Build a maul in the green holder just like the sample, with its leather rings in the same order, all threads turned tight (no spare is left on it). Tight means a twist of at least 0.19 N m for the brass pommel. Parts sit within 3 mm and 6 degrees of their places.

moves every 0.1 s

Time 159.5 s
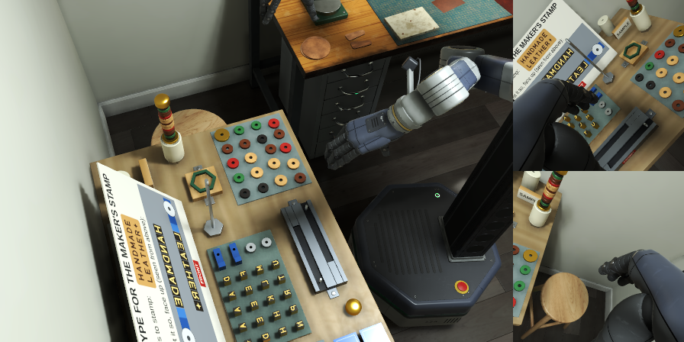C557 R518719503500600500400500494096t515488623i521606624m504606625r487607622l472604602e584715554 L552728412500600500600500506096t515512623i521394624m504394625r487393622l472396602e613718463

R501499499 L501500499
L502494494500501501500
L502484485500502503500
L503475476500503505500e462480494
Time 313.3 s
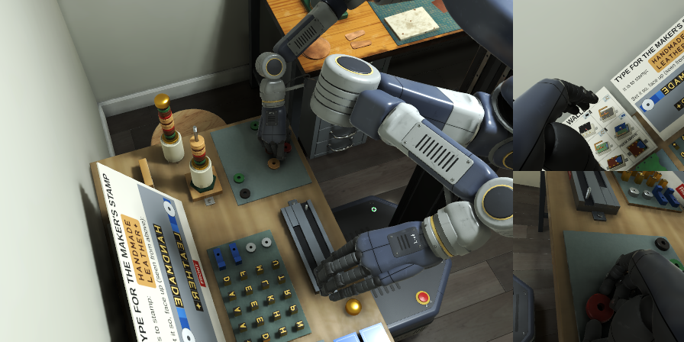C557 R519797460527596494480500402018t517523606i517569607m506544575r490541566l478539559e560724539 L538687330475597495595526519096t515512623i521394624m504394625r487393622l472396602e535657393

Rt500503500i500495500
Ri500495500
Rt499501500i500499499m500500499
Rt500504499i501497498m500500497r500500498l501500498
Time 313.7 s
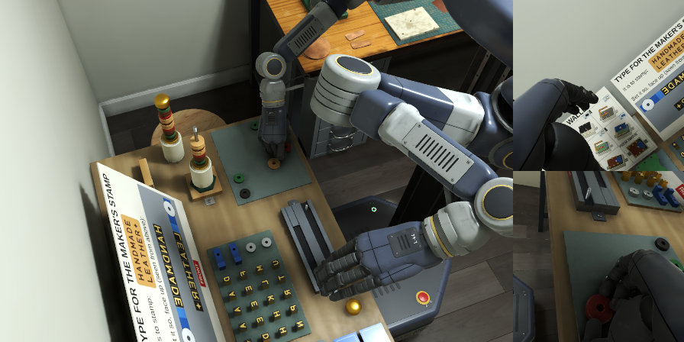C557 R519797460527596494480500402016t517524606i517567608m506544574r490541566l478539559e561724539 L538687330475597495595526519096t515512623i521394624m504394625r487393622l472396602e535657393

Rt500506498i501494497r500500497
Rt500506498i501493497m500500497l501500497
Rt500507498i501491497m500500497r500500497
Rm500500497r500500497l501500497
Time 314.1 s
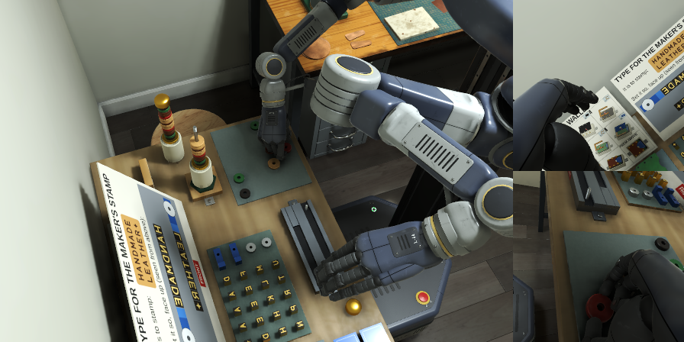C557 R519797460527596494480500402015t517525606i517567608m506544570r490540562l479539556e561724539 L538687330475597495595526519096t515512623i521394624m504394625r487393622l472396602e535657393

Rm500500497
Rm500500497r500500497l500500498
Rm500500497l500500498
R501497499
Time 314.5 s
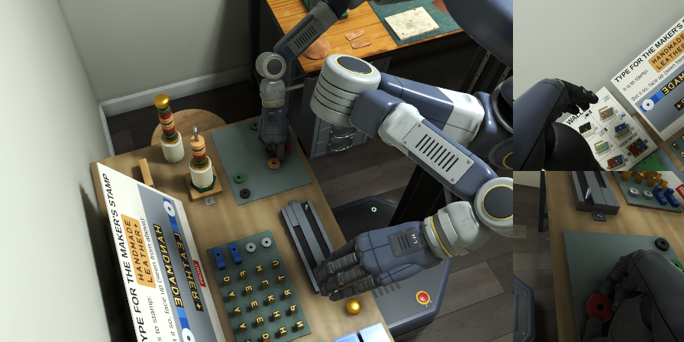C557 R519797460527596494480500402015t517525607i517567608m506544566r490540559l479539553e561724539 L538687330475597495595526519096t515512623i521394624m504394625r487393622l472396602e535657393

R500491499m500500497r500501497l500501498
R495482497500502500500t500506498i501492497
R487473493500504500500t500503498i501494498m500501498
R480465489500506500500t500502498i501495498r500502499l500501500
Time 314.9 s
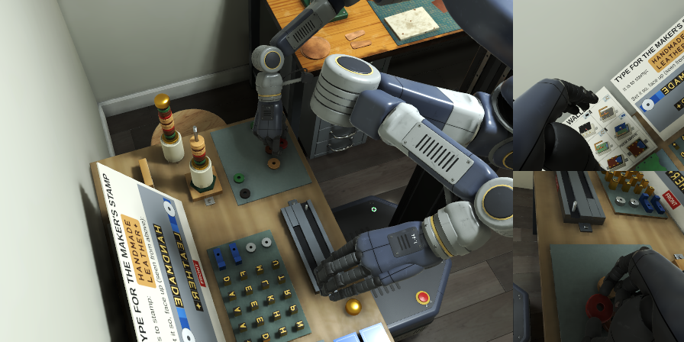C557 R515788458527596493476500403015t517525607i517567608m506544563r490541557l478540552e559723540 L538687330475597495595526519096t515512623i521394624m504394625r487393622l472396602e535657393

R475461486500507500500m500501501r500501500
R472459485500507500500
R471458484500508500500m500500501e470491499
R472457484500508500500t499502499r500500501e468488498
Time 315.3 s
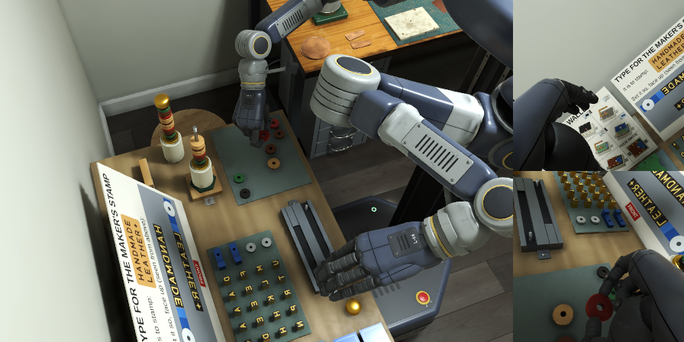C557 R502770451526596491465500406016t518525606i517567608m506545564r490542557l478541552e548720540 L538687330475597495595526519096t515512623i521394624m504394625r487393622l472396602e535657393

R472457485500508501500t499503499i501494498e468487496
R472457485500508501500t499502499r499501500e468485495
R472458485500508500500i501495498e466483493
R472458484500508500500e466481491
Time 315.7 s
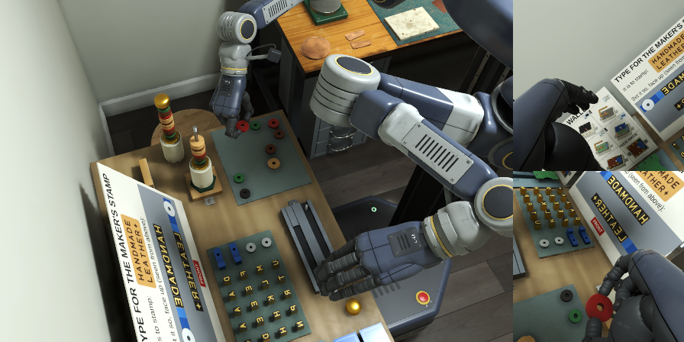C557 R489751444525596488454501411016t517525607i518567608m506545565r490543557l478541552e534713537 L538687330475597495595526519096t515512623i521394624m504394625r487393622l472396602e535657393

R472458484499508500500e467479490
R471459484499508500500e468477489
R471461485500508501500t500503498i501494498
R470470484500506501500t500502498i500495498
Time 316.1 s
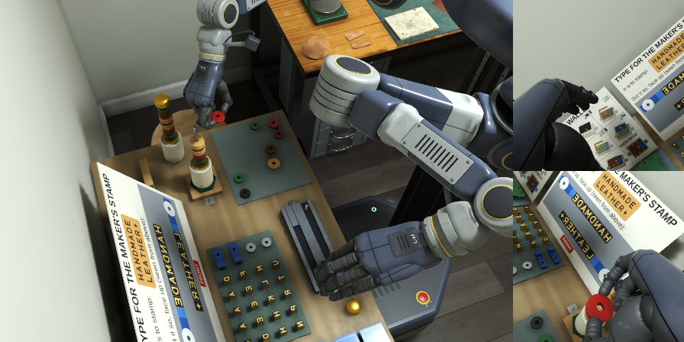C557 R476734437523596485444500417015t517525607i518567608m506545565r489543557l478541552e520703532 L538687330475597495595526519096t515512623i521394624m504394625r487393622l472396602e535657393

R469483483
R474496485
R483505490t500502499i501494498
R492506495t500503499e495499493
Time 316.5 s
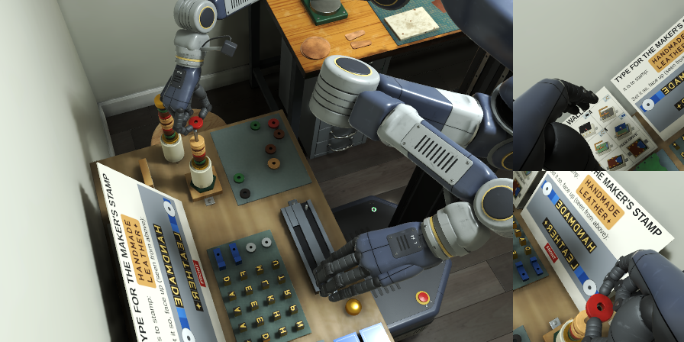C557 R465733431523596484443500418016t517525606i517567608m506545565r489543557l478541552e511700524 L538687330475597495595526519096t515512623i521394624m504394625r487393622l472396602e535657393

R499503499t500502499m500500499
Ri501495498
Rm500500501
hold
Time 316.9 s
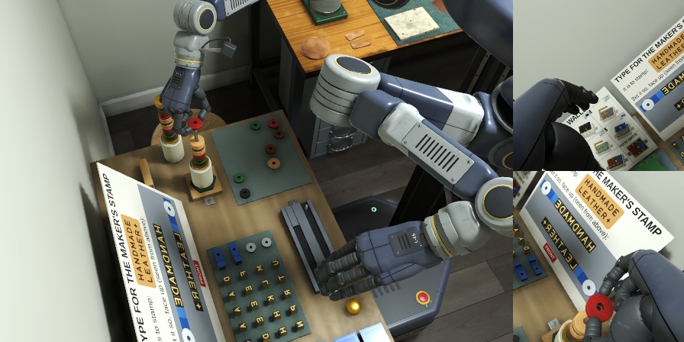C557 R465733431522596484443500418015t518525607i517567608m506545564r489543557l478541552e511700524 L538687330475597495595526519096t515512623i521394624m504394625r487393622l472396602e535657393

R501501499r500499501
R500502499
R501504499
R502507500
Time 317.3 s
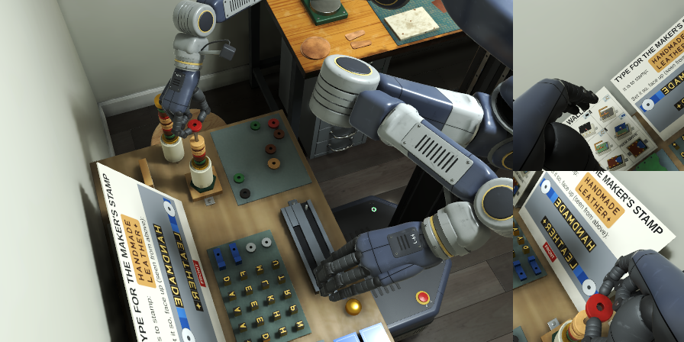C557 R465735431522596484443500418016t518525607i517567608m506545565r490542558l478541552e511700524 L538687330475597495595526519096t515512623i521394624m504394625r487393622l472396602e535657393

R502512500
R501518500
R501523500
R501524500e503509498
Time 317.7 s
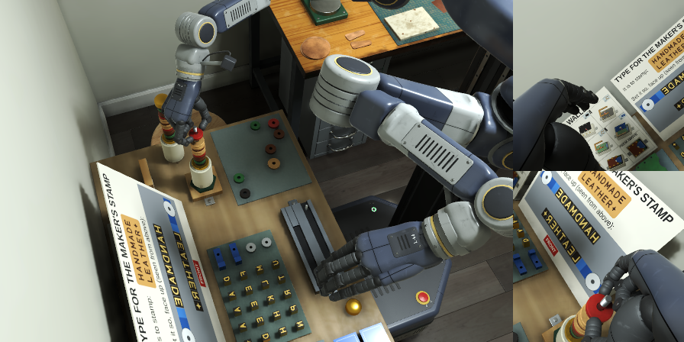C557 R465744431523596484443500418016t518525607i517567608m506545565r490542558l478541552e513705523 L538687330475597495595526519096t515512623i521394624m504394625r487393622l472396602e535657393

R501517500t499501499i500497499e502506498
R502507500t499500500i500499500
Rt500498500i500501500
Rt500497500i500503500
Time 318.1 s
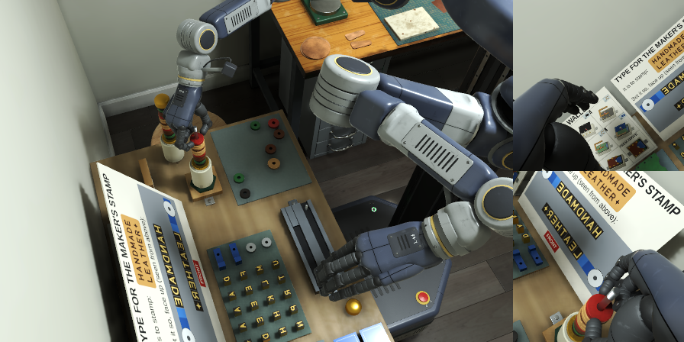C557 R465747431522596484443500418017t517524607i517568608m506545565r490542558l478541552e514707523 L538687330475597495595526519096t515512623i521394624m504394625r487393622l472396602e535657393

Rt500496500i500504500
Rt499495500i499506500m500499502r500500502l500500502
Rt499497500m500499505r500498503
Rm500500506r501497504l501498505
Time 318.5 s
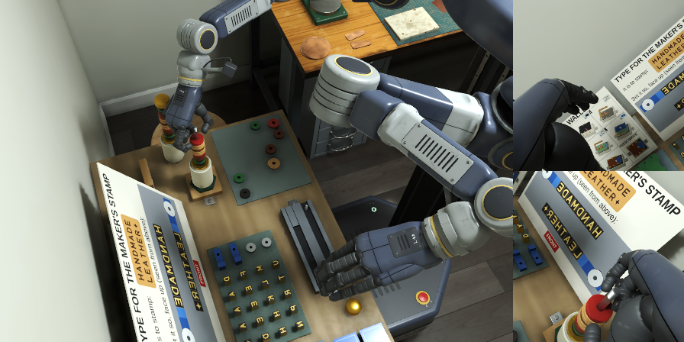C557 R465747431522596484443500418025t516519607i516574608m506544569r490541560l478541554e514707523 L538687330475597495595526519096t515512623i521394624m504394625r487393622l472396602e535657393

Rm500500506r501498504
Rr500500502l500500503
Rr500500502l500500502
Ri500499499m500500501r500500502l500500502
Rr500500502
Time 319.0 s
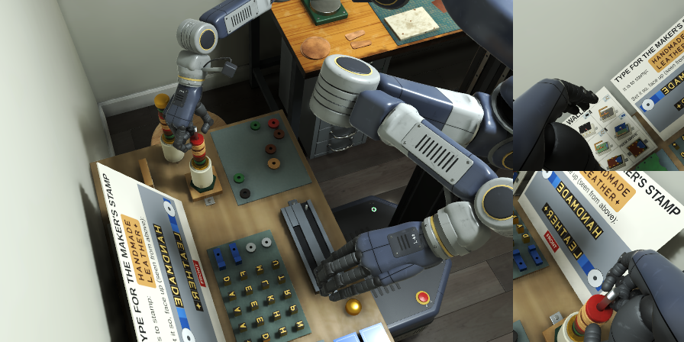C557 R465747431522596484443500418025t516519607i516574608m506544574r490539565l478539559e514707523 L538687330475597495595526519096t515512623i521394624m504394625r487393622l472396602e535657393

R500496504500501500500t500501499i500498499r500501501
R497489513500502500500t500504499i500496499m500500498r500501499l500500499
R499481525500505500500t500501500i500499500m500500501r500501501l501500500
R505474537500508500500i500501500m500500501
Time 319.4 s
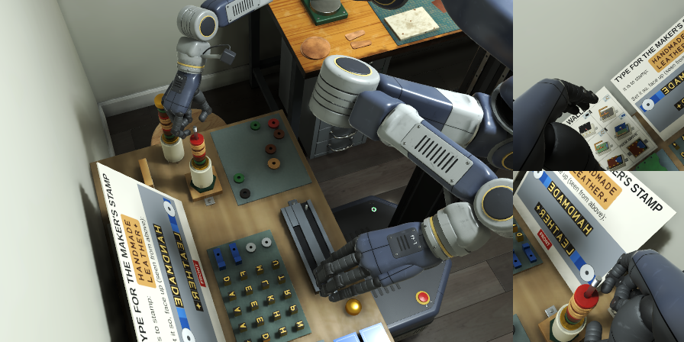C557 R464741439521596483438500421021t516521606i517572607m506544574r490540565l479539559e516705527 L538687330475597495595526519096t515512623i521394624m504394625r487393622l472396602e535657393

R514479544500509500500l500500501e527494532
R524492545500509500500e537501533
R530510537500507499500e542511526
R533528524
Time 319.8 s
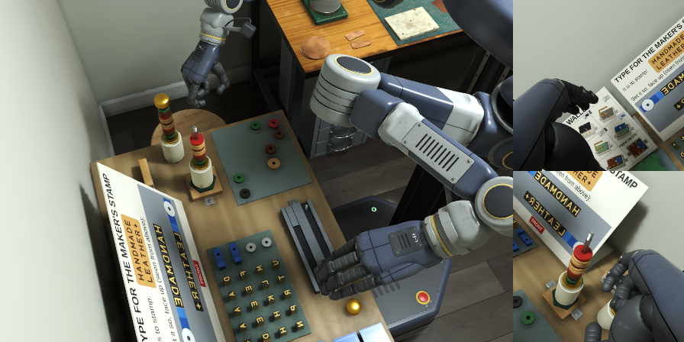C557 R474741457519596480430499429023t516520606i517573607m506544574r490540566l478539560e532706541 L538687330475597495595526519096t515512623i521394624m504394625r487393622l472396602e535657393

R535539515
R536542511e543523504
R536542511e544519503
R535541512e545517501
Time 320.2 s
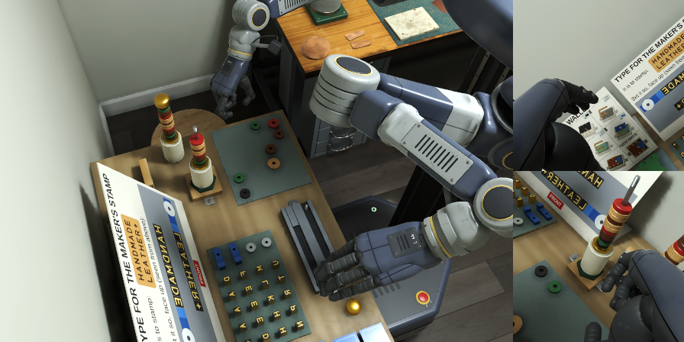C557 R489760462520596480430500429023t516520606i517573607m506544574r490540566l478539560e552717544 L538687330475597495595525519096t515512623i521394624m504394625r487393622l472396602e535657393

R535541511e543512500
R535541510e535496507
R535542511e523481515
R535542512e511472519
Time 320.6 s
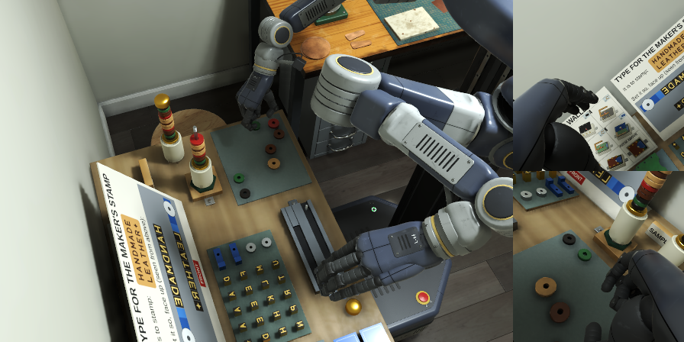C557 R504778467520596480430500429023t516520606i517573607m506544574r490540566l478539560e567716547 L538687330475597495595526519096t515512623i521394624m504394625r487393622l472396602e535657393

R533539512e502472517
R529534511e497478512
R520524508e497488506
R510510503e499496502
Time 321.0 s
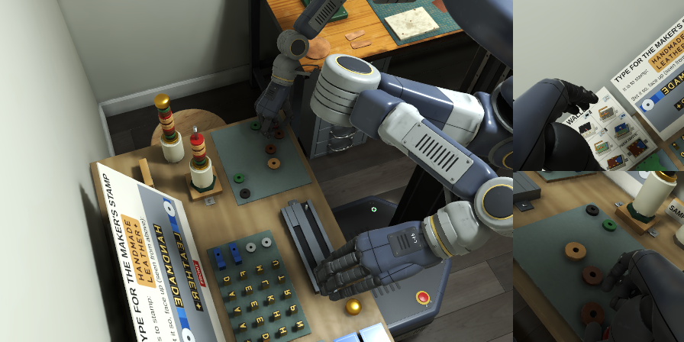C557 R514791472520596480430500429023t516520606i517573607m506544574r490540566l478539560e568707552 L538687330475597495595526519096t515512623i521394624m504394625r487393622l472396602e535657393

Re499499501
hold
hold
hold
R500505499e491498500
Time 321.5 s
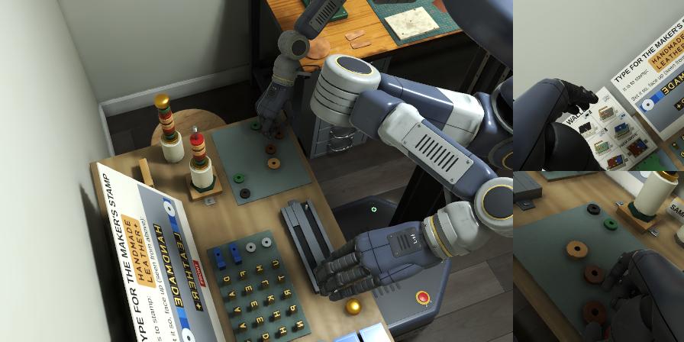C557 R514791472520596481430500429023t516520606i517573607m506544574r490540566l478539560e568706552 L538687330475597495595526519096t515512623i521394624m504394625r487393622l472396602e535658393

R500511498e483496501
R500514499e484498500
R500512500e489501499
R501507500e494501499
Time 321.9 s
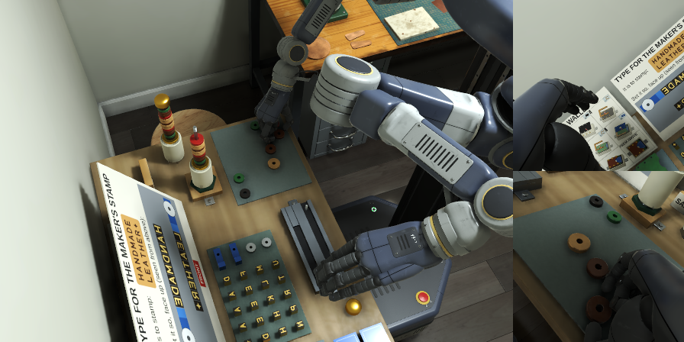C557 R514797471520596481430500429023t516520606i517573607m506544574r490540566l478539560e561706552 L538687330475597495595526519096t515512623i521394624m504394625r487393622l472396602e535657393

hold
hold
Rt500504500i500496500
Rt501505500
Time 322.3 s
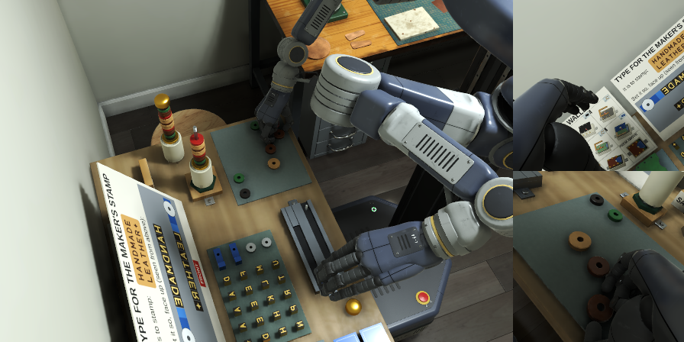C557 R514797471520596481430500429022t516521606i517573607m506544574r490540566l478539560e561706552 L538687330475597495595526519096t515512623i521394624m504394625r487393622l472396602e535657393

R501500499500500501500i501496500
Ri500496500
Ri500496501
Ri500498501
Ri500499499m500500499r500500499
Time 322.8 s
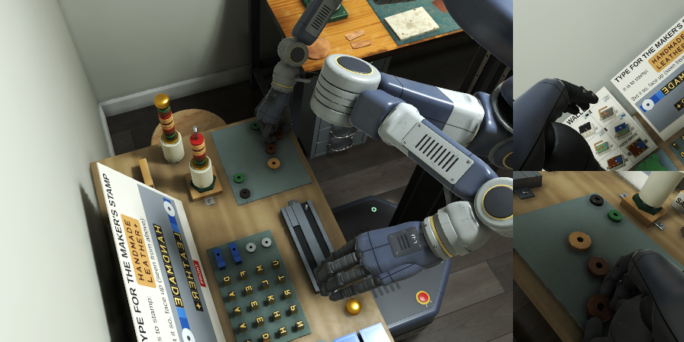C557 R514797471519596481430500429016t517525606i517567608m506544574r490540566l478539560e561706552 L538687330475597495595526519096t515512623i521394624m504394625r487393622l472396602e535657393

Rt500504499i501496498m500500497r500500497l501500497
Rt500506498i501494497
Rm500500497r500500497
Rt500507498i501492498m500500497r500500497l501500498
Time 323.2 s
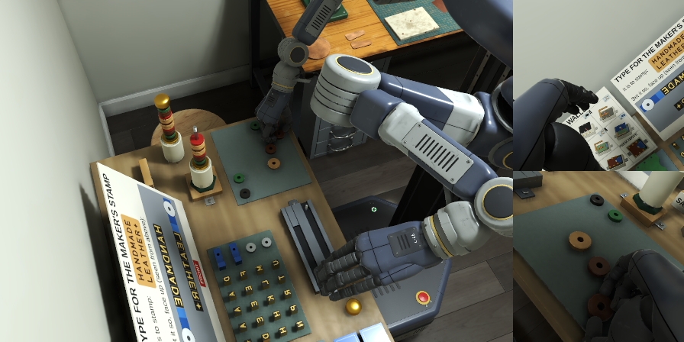C557 R514797471519596481430500429014t517526606i517567607m506544571r490540563l479539557e561706552 L538687330475597495595526519096t515512623i521394624m504394625r487393622l472396602e535657393

Rt500505499i501494499m500500497l500500498
Rt500504499i501495499m500500497r500500497l500500498
R501499500t500505499i501494498m500500497r500500497l500500498
R501493500t500506498i501493497m500500497l500501498e491491503
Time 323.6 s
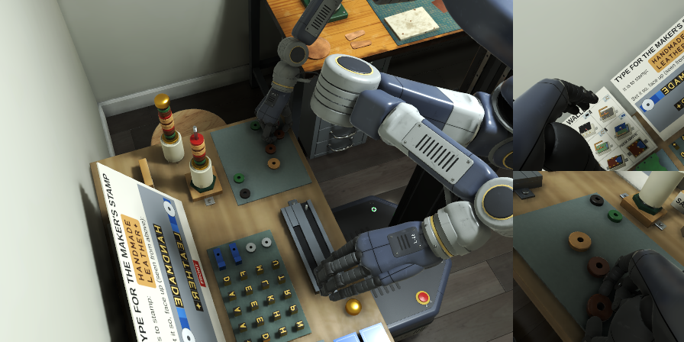C557 R514797471519596481430500429014t517526607i517567608m506544567r491540559l479539554e561706552 L538687330475597495595526519096t515512623i521394624m504394625r487393622l472396602e535657393

R499486498t500505498m500500497r499501497l500501498e483483505
R492477492500499500500t500503499i500496499m500500497l500501498e481484503
R484469486500498500500m500501498l500501499e481488501
R478463481500497500500m500501500r500502500
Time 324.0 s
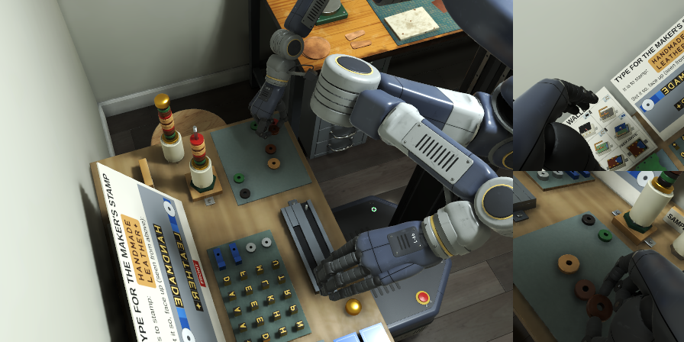C557 R509786467520596481431500427015t517526607i517567608m506545564r490541557l478541552e554699553 L538687330475597495595526519096t515512623i521394624m504394625r487393622l472396602e535657393

R475459478500497500500i501496498m500500501
R474457477500497500500e475494494
R474458477500497500500e473493493
R474458478500497500500e468487491
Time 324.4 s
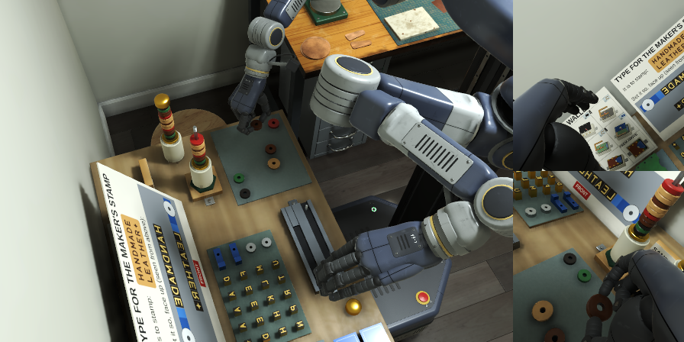C557 R497767457521596483435500424014t517526607i518567608m506544565r490543557l478541552e542695551 L538687330475597495595526519096t515512623i521394624m504394625r487393622l472396602e535658393

R474458478500496500500e467484490
R473458478500496501500e467485486
R473458477499497501500e468483485
R474458478499497500500
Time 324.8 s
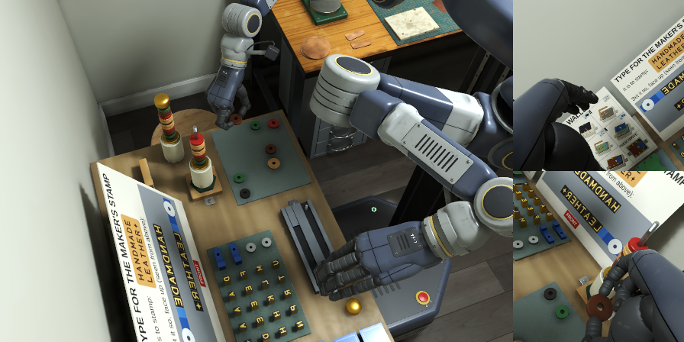C557 R485749447522596483439500421014t517526607i518567608m506544565r490543557l478541552e528687545 L538687330475597495595526519096t515512623i521394624m504394625r487393622l472396602e535657393

R474458478500497500500
R473459477500497500500
R473464476500497500500e472485477
R473476476e473489474
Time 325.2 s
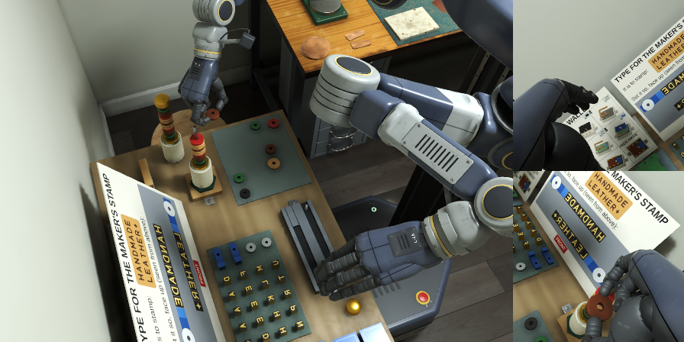C557 R473733437523596484443500418014t517526607i518567608m506544565r490543557l478541552e516681536 L538687330475597495595526519096t515512623i521394624m504394625r487393622l472396602e535657393

R474489478e476497473
R480501484e484504480
R488507490t500503498l500500501e491504488
R496506496500500501500t500504498e496505494
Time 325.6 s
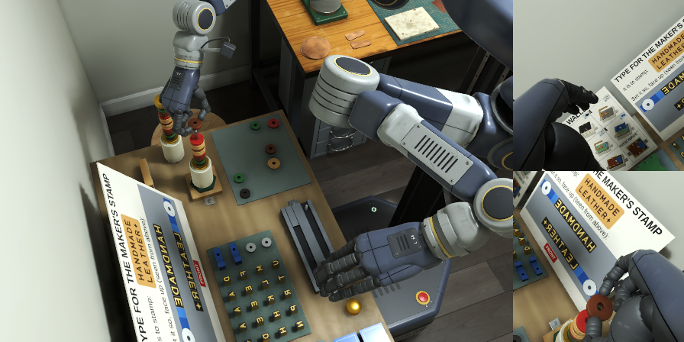C557 R465734431523596485443501418014t517526606i518567608m506544565r490543557l478541552e509680528 L538687330475597495595526519096t515512623i521394624m504394625r487393622l472396602e535657393

Rl500500499e498502497
Rt500502499l501500500
hold
hold
R501500500
